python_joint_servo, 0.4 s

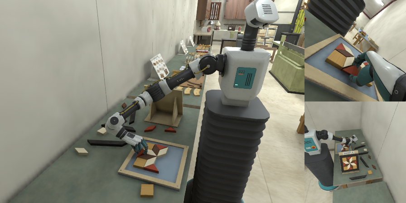R joints 4 57 53 111 -102 -119, 250 -496 39, 3 35 -94, 8 93 35, 29, tips 15 24 124, 24 68 125, 6 68 125, -10 43 56, -22 42 51. Torso joints 418. Base. Camera 1023 -255 745, -88 -21 -43, -23 97 1
arm.servo_j([0.065, 0.996, 0.929, 1.937, -1.785, -2.075])
arm.gripper.move(0.029)
arm.move_thumb(0.015, 0.024, 0.124)
arm.move_index(0.024, 0.068, 0.125)
arm.move_middle(0.006, 0.068, 0.125)
arm.move_ring(-0.010, 0.043, 0.056)
arm.move_little(-0.022, 0.042, 0.051)
torso.move(0.418)
base.move(0.000, 0.000, 0.000)

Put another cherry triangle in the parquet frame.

arm.servo_j([0.059, 0.996, 0.938, 1.940, -1.779, -2.071])
arm.gripper.move(0.014)
arm.move_thumb(0.016, 0.037, 0.122)
arm.move_index(0.023, 0.061, 0.123)
arm.move_middle(0.006, 0.062, 0.124)
arm.move_ring(-0.010, 0.042, 0.056)
arm.move_little(-0.021, 0.041, 0.052)
